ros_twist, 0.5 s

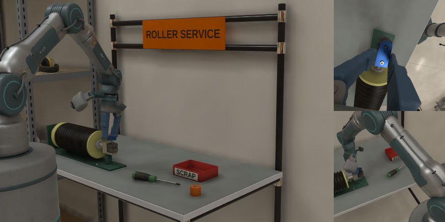R 636 13 136, -14 6 -99, -92 35 15, 31. Base. Camera -959 -972 573, 90 40 -18, 40 -92 -2

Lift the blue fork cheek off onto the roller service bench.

twist: {linear: {x: -0.024, y: -0.062, z: 0.057}, angular: {x: 0.00, y: 0.00, z: 0.00}}
gripper: {position: 0.026}
cmd_vel: {linear: {x: 0.000, y: 0.000}, angular: {z: 0.000}}
